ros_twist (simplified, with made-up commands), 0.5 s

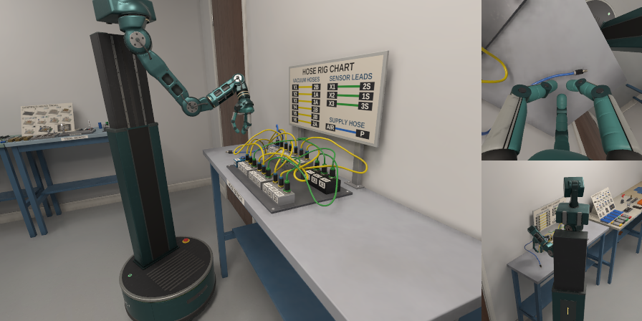R 354 322 1003, -12 -13 -98, -97 20 9, 18, tips 0 -17 153, 15 9 153, -15 9 153. Base. Camera 1156 -603 1230, -63 71 -30, 76 65 -6

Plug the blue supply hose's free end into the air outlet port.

twist: {linear: {x: -0.044, y: 0.011, z: -0.093}, angular: {x: -0.31, y: 0.41, z: -0.30}}
gripper: {position: 0.018}
thumb: {thumb_x: 0.000, thumb_y: 0.000, thumb_z: 0.000}
index: {index_x: 0.000, index_y: 0.000, index_z: 0.000}
middle: {middle_x: 0.000, middle_y: 0.000, middle_z: 0.000}
cmd_vel: {linear: {x: 0.000, y: 0.000}, angular: {z: 0.000}}
